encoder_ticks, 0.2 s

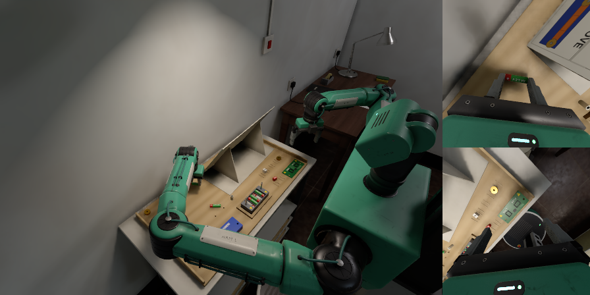R joints 125 79 -107 139 -72 96 -76, 356 -330 196, 1 0 -100, -69 -73 -1, 110. L joints 92 26 -100 82 93 -71 -6, 687 92 52, 9 -14 -99, -87 -49 -1, 48. Torso joints 526. Camera 137 567 882, 47 -59 -65, -79 -62 -1
3473,2946,835,3632,1223,3144,1179,110,3093,2349,913,2978,3108,1235,1980,48,526

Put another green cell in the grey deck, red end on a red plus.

3471,2947,832,3634,1219,3141,1179,110,3133,2383,929,3040,3127,1189,1967,43,528
